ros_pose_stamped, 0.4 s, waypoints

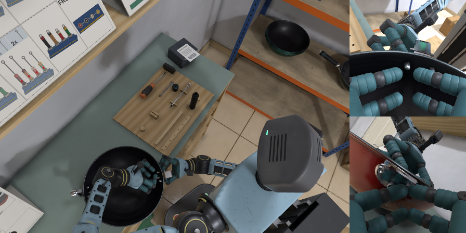R 319 167 64, 37 88 28, 67 -47 57, 0, tips 19 -7 109, 19 8 109, -19 7 110, -19 -6 112. L 307 185 67, -32 -77 -55, -95 25 20, 12, tips 19 14 109, 19 -14 109, -19 -14 109, -19 14 109. Base. Camera 105 348 1090, 32 -34 -88, -60 -80 9
right_pose: {position: {x: 0.3185, y: 0.1669, z: 0.0641}, orientation: {x: -0.370, y: -0.470, z: -0.773, w: 0.211}}
right_gripper: {position: 0.0000}
right_thumb: {thumb_x: 0.0186, thumb_y: -0.0074, thumb_z: 0.1087}
right_index: {index_x: 0.0186, index_y: 0.0080, index_z: 0.1090}
right_middle: {middle_x: -0.0186, middle_y: 0.0065, middle_z: 0.1104}
right_ring: {ring_x: -0.0186, ring_y: -0.0065, ring_z: 0.1117}
left_pose: {position: {x: 0.3069, y: 0.1853, z: 0.0670}, orientation: {x: 0.573, y: -0.668, z: 0.215, w: 0.422}}
left_gripper: {position: 0.0119}
left_thumb: {thumb_x: 0.0186, thumb_y: 0.0141, thumb_z: 0.1092}
left_index: {index_x: 0.0186, index_y: -0.0140, index_z: 0.1092}
left_middle: {middle_x: -0.0186, middle_y: -0.0141, middle_z: 0.1090}
left_ring: {ring_x: -0.0186, ring_y: 0.0142, ring_z: 0.1088}
base: {forward: 0.0000, left: 0.0000, turn_left: 0.000}

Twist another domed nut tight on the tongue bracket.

right_pose: {position: {x: 0.3185, y: 0.1668, z: 0.0641}, orientation: {x: -0.370, y: -0.470, z: -0.773, w: 0.211}}
right_thumb: {thumb_x: 0.0186, thumb_y: -0.0037, thumb_z: 0.1062}
right_index: {index_x: 0.0186, index_y: 0.0028, index_z: 0.1054}
right_middle: {middle_x: -0.0186, middle_y: 0.0040, middle_z: 0.1089}
right_ring: {ring_x: -0.0186, ring_y: -0.0045, ring_z: 0.1111}
left_pose: {position: {x: 0.3041, y: 0.1824, z: 0.0629}, orientation: {x: 0.566, y: -0.670, z: 0.195, w: 0.439}}
left_thumb: {thumb_x: 0.0185, thumb_y: 0.0144, thumb_z: 0.1092}
left_index: {index_x: 0.0186, index_y: -0.0147, index_z: 0.1094}
left_middle: {middle_x: -0.0186, middle_y: -0.0141, middle_z: 0.1091}
left_ring: {ring_x: -0.0186, ring_y: 0.0146, ring_z: 0.1089}
base: {forward: 0.0000, left: -0.0001, turn_left: 0.000}
